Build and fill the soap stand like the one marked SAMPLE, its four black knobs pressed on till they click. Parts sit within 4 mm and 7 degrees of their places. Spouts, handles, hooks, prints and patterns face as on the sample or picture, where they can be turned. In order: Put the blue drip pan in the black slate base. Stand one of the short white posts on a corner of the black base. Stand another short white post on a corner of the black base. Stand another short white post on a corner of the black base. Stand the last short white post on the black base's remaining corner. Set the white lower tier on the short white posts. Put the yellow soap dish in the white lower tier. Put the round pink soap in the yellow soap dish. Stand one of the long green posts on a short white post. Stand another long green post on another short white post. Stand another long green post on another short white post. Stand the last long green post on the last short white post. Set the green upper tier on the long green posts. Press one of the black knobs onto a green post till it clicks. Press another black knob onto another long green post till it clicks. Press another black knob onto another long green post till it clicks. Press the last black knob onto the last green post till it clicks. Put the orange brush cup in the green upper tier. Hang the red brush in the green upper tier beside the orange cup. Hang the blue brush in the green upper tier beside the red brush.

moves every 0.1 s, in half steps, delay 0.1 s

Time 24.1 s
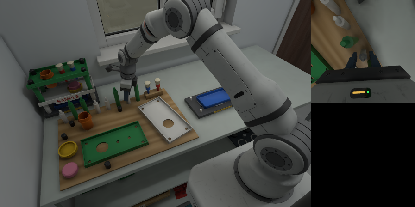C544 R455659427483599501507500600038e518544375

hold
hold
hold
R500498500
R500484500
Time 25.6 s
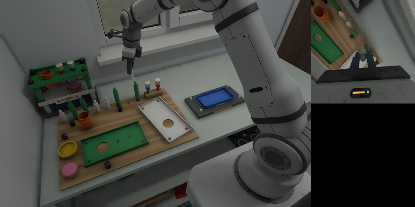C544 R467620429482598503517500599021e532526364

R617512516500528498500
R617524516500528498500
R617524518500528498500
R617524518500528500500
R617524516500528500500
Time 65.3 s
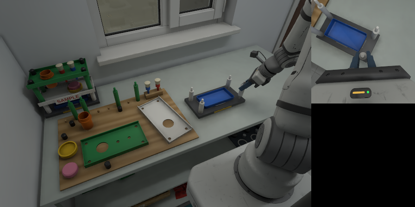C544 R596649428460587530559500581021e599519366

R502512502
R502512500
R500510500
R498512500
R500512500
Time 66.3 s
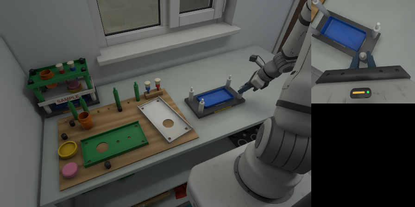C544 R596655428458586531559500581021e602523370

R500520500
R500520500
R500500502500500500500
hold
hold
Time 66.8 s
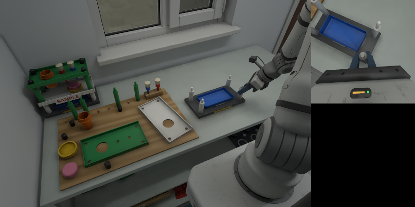C544 R596656429458586530559500581021e602523371

hold
hold
hold
R500502500500500500511
hold
hold
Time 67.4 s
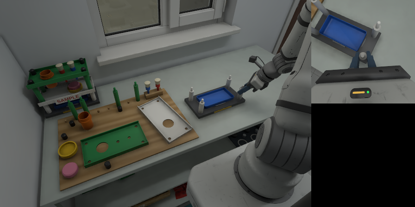C544 R596656429458586530559500581026e602523371

hold
R500498500
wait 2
R500476500
R498448500500500498500
R488418497498502496500
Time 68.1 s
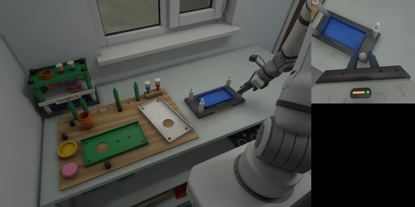C544 R596653429458586530559500581032e601522370

R471406492496502496500
R443420485494506492500
R415448481489510489486
R397482478487512485500
R391504476487512485500
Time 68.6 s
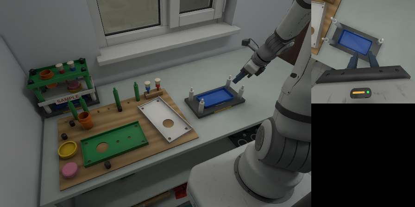C544 R583635425467590527563500577031e588511354

R390516474485514485500
R390518472485514487500
R390518474485514487500
R390518474485514487500
R388516474483514487500
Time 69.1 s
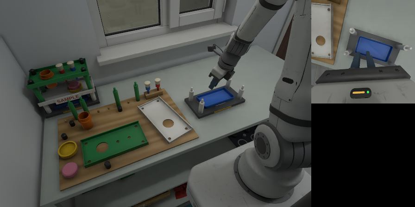C544 R555639418482597519572500570018e573508350

R388516474483514487500
R388518472483514489500
R390522472483514489500
R394534474483514489500
R405550477485512491500
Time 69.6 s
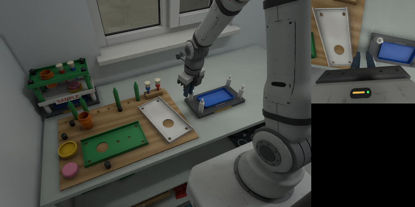C544 R526644410496600507579499561018e557512354

R431568484488510495500
R459578490492506496500
R484564495
R494542498
R500516500
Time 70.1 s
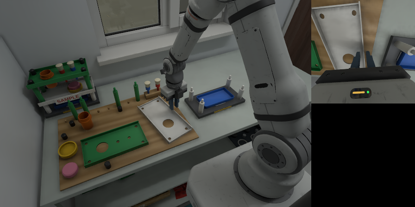C544 R513660407501600499583500556018e542522366

R502506500
hold
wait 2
R502512504
R502526506502502502500
R500532504
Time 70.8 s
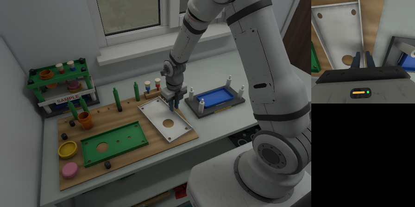C544 R513662407500600499583500556018e541524368

R500526500
hold
R500504500
hold
hold
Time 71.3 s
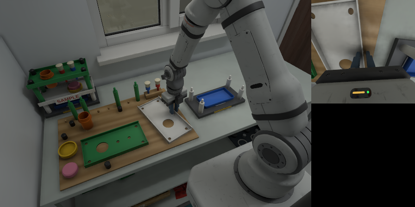C544 R514667408500600500583500556018e539527371

R500500500500500500482
hold
hold
hold
hold
hold
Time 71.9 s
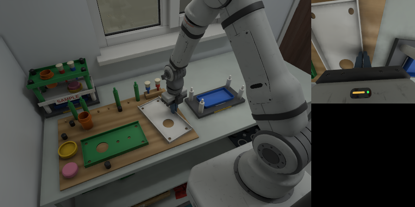C544 R513667408500600500583500556003e539527371

R500494500
R500486500
R502464500500498500500
R506440502500496500500
R516418507500490500500
R531406514500480500500
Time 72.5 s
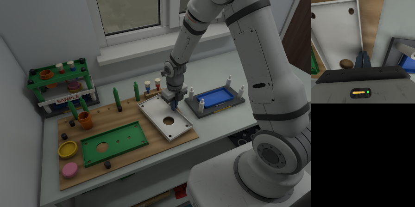C544 R514663408500600500583500556003e542523367

R541412522500470502500
R551428525498464500500
R554450527498462500500
R556464529500462500500
R556472527500462500500
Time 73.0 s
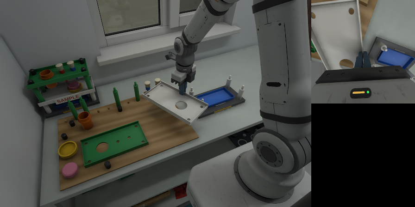C544 R523643412500600500567500574003e554514358

R556478527500460500500
R554484527500460500500
R556486527500460500500
R556486527500462500500
R556486527500462500500
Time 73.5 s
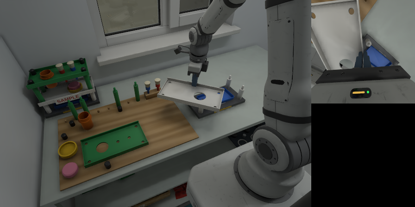C544 R538636421500600500535500594003e561513358

R554488527500462500500
R556488527500460498500
R556490527500460498500
R556492527498462500500
R555496525498462500500
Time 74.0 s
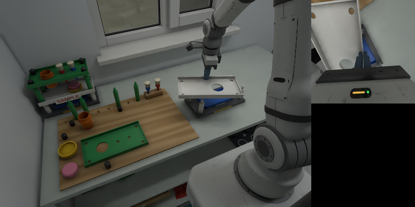C544 R551634427500600500504500600003e566513360

R556498527500462500500
R551508525500462500500
R547520523500466500500
R537530518500474498500
R521528511500486498500
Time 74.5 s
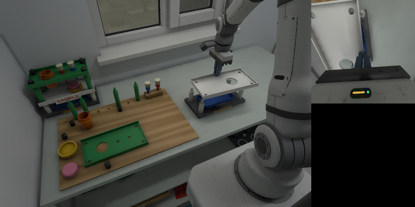C544 R565634434500600500470500596003e572515365

R508520504500494500500
hold
R500502498
hold
hold
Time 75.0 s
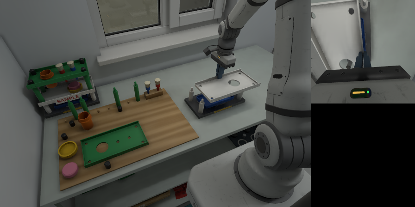C544 R569640437500600500461500592003e573517369

hold
R486500507
R473502518500500500500
R463506524502500500500
R463508524504500502500
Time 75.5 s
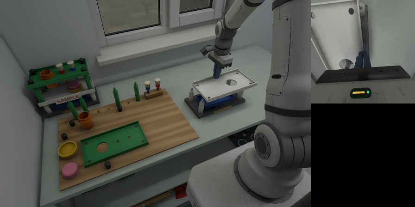C544 R565640439500600500461500592003e571518370

R473510518
R485510511
hold
hold
hold
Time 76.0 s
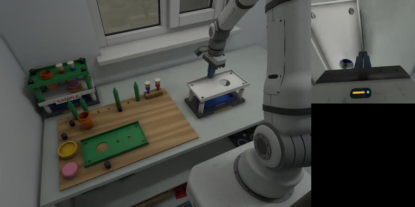C544 R560642442499600502461498592003e569520373

hold
hold
R500500498500500500500
R500502498
R500506500
R500510500500500500500
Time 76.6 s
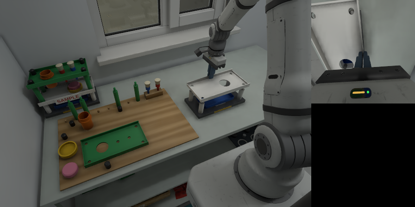C544 R560643442499600503461497592003e569520373

R500512500
R500512498
R500510500
R500510500
R500510500
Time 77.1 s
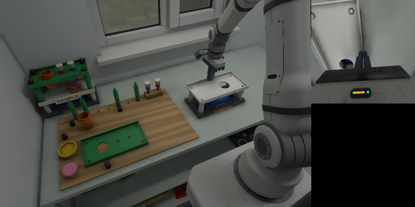C544 R560646442499600503461497592003e569521374

R500510498
R500510498
R500510500
R500512500
R500512500
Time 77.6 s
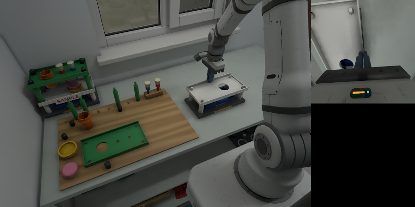C544 R560649442499600502461498592003e569523376

R500512500
R500498500500500500500
hold
hold
hold
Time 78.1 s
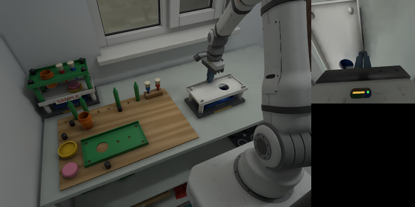C544 R560649442499600501461498592003e568523377

hold
R500500500
R500500500502500502510
R500500500504500502500
R500500500
hold
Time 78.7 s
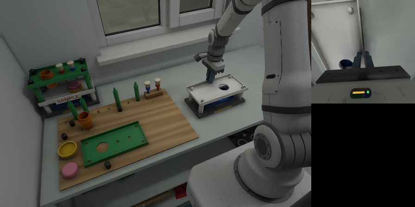C544 R560649442499600503461497592013e569523377

hold
hold
R494476496
R483454491500502500500
R457440478500506500500
R430444464498508500540
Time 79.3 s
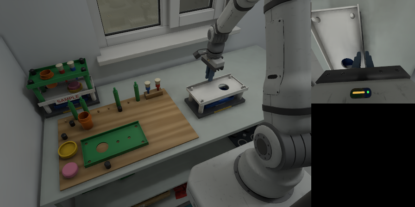C544 R558643440499600503462496593013e568521373

R409462453498510500540
R399480446500512500540
R397496446500512500540
R395506446498512500540
R395512446498510500540
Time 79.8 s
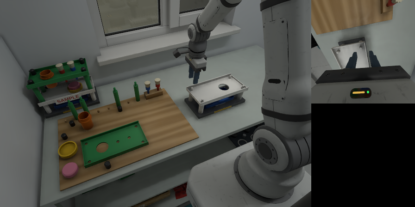C544 R537637429499600503470497595037e560515362

R397514446498510500540
R397516446500512502533
R397516446500512502500
R395518446498512502500
R395516446498510500500
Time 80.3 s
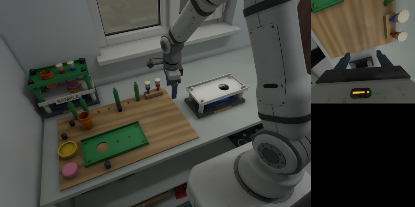C544 R508641413500600502481497598086e548516358

R397516448498510500500
R397516446500512500500
R397516446500512502500
R395518446500512502500
R395516448498512502500
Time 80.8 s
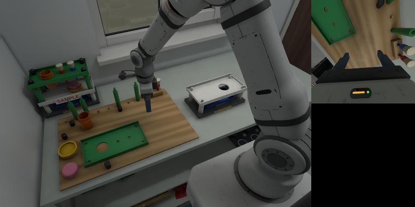C544 R484645400500600502490498599088e533520355

R395516448498510502500
R397516446498510500500
R397516446500512500500
R397516446500512502500
R397516448498510502500
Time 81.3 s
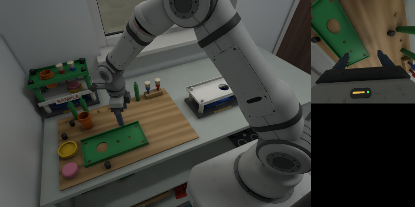C544 R455649384501600501501499600088e518528350

R397516446498510502500
R395518446500512500500
R395518446500512500500
R397518448498512502500
R397518448498510502500
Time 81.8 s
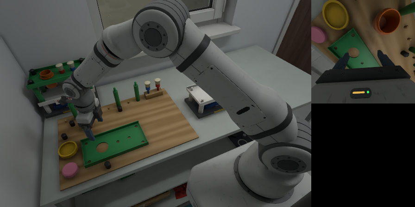C544 R429654369501600501511499599088e502540344

R399520448500510502500
R405522449500510502500
R417522457500510502500
R442520471
R467516484500504500500
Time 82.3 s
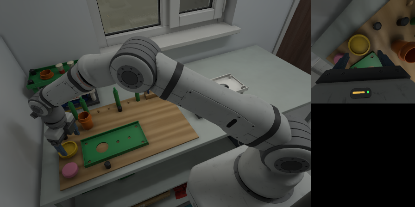C544 R406659357500600500520500598088e488557338

R486510493
hold
hold
hold
hold
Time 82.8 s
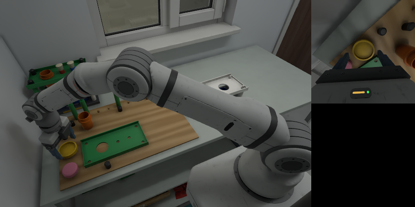C544 R403661355500600500521500598088e485562337

hold
R496512504
R494522504
R494528504498500500500
R498522502
R500512500
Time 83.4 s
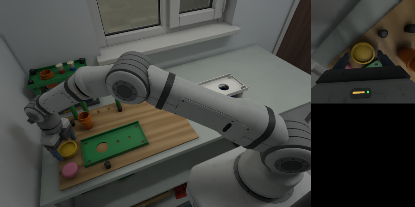C544 R402665356500600499521501598088e484565338

hold
hold
R500500500
R500500500500500500481
hold
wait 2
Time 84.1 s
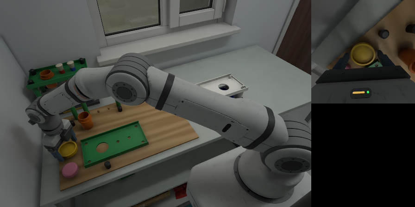C544 R402666356500600499521501598088e484567338

hold
hold
R500498500
R500490500500500500495
R502476502
R510454505
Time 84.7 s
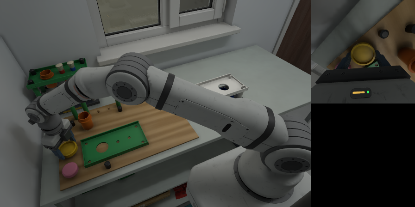C544 R402665356500600499521501598073e484566338

R525434511500504500500
R553428519500508500500
R578434530500512500500
R596450539500516500500
R603464542500516498500
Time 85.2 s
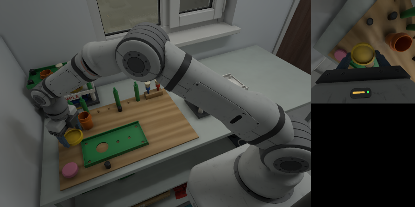C544 R414650361499600499527501596073e492550339

R606474542500516498500
R608480542500516498500
R609486544500518498500
R609490544500518498500
R609492544500518498500
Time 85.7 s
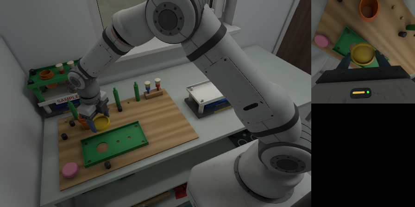C544 R438645371499600499540501592073e509532344

R609492544502518500500
R609492544502518500500
R608492542500516498500
R608490542500516498500
R609490544500518498500
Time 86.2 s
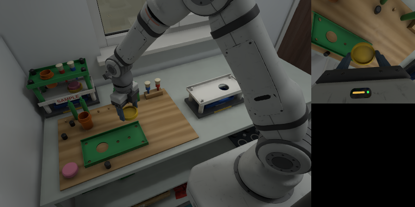C544 R468643384500600500555501584073e525522348

R609490544500518498500
R609492544500518500500
R607492544500516500500
R608492542500516498500
R609492544500518498500
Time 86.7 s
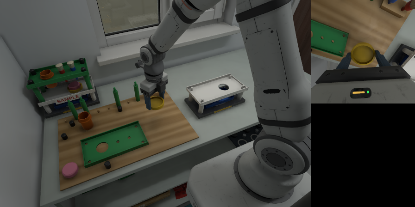C544 R493641395499600499566501575073e540515351

R609492544502518498500
R607492544502518498500
R607490544500516498500
R607492544500516498500
R609492544500518500500
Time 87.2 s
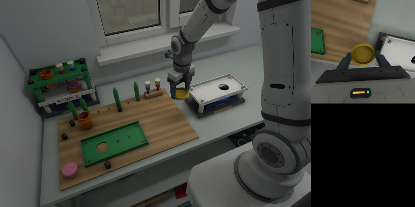C544 R520639407500600500577500564073e553512353

R609492544500518500500
R609492544500518498500
R609494546500516498500
R607498546500516498500
R607504546500518498500
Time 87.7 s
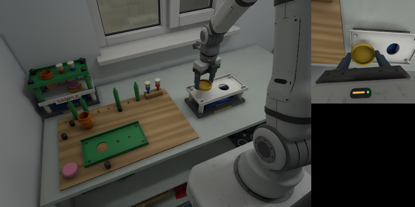C544 R550637420499600499586501551073e565511356

R605510544502518498500
R596520541502516498500
R582530534500512498500
R551534523500508500500
R523528511
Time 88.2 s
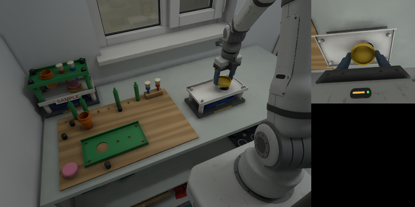C544 R574642430500600499592500539073e574515365

R506516502
hold
hold
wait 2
R500502502
R502506502498500498500
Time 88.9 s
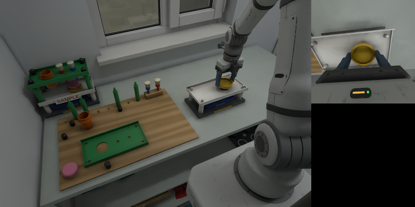C544 R575645431500600500593500538073e576517368

R502510500
R500512500
R500512500
R500512500
R502512500
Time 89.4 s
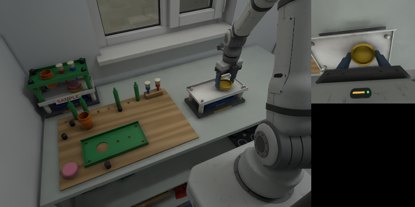C544 R576647431501600499593500538073e575518371

R500512498
R500512498
R500500500
hold
hold
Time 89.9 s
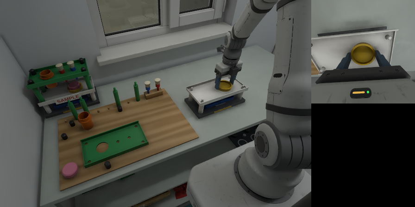C544 R576649431500600499593500538073e576519372

hold
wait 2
R500500498
R500498496
hold
R500500500500500500511
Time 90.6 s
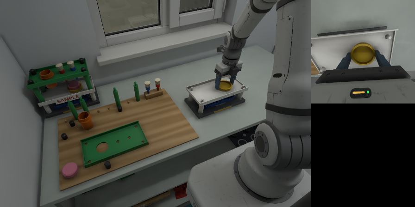C544 R576649431501600499593500538073e576519371

hold
hold
hold
hold
hold
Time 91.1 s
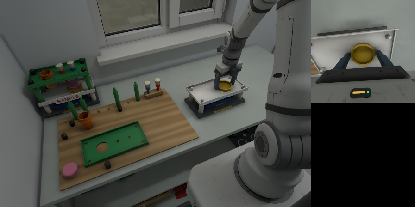C544 R576649431501600499593500538084e576519371

R496476496
R485452491500498500500
R459438474500492500500
R432444460500488500486
R409462451500484500500
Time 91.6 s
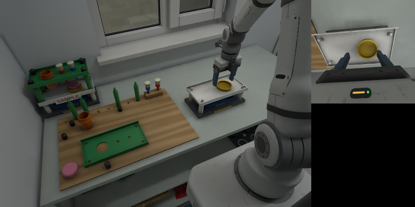C544 R572641429501600499592500540084e574515365

R401480445500484500500
R399496442500482500500
R397504442500482502500
R397510442500484502500
R399514444498484502500
